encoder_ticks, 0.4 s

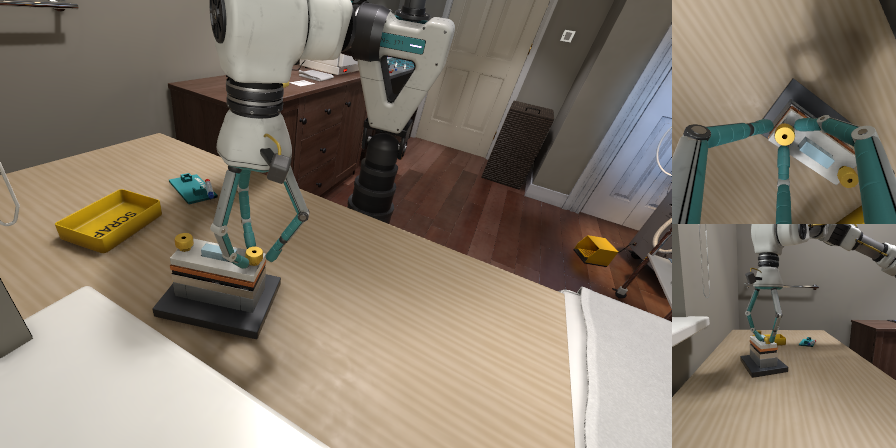R joints 120 9 -123 72 122 -73 122, 710 -31 894, 0 0 -100, 32 -95 -1, 30, tips 0 -21 199, 19 10 199, -19 10 199. Torso joints 255. Base. Camera 1042 172 1214, -80 -22 -55, -35 93 14
3417,2155,653,2867,3437,1223,3440,30,0,-21,199,19,10,199,-19,10,199,255,0,0,2048

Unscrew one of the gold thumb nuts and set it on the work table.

3450,2127,586,2860,3509,1261,3870,21,0,-17,199,15,8,199,-15,8,199,256,0,0,2048
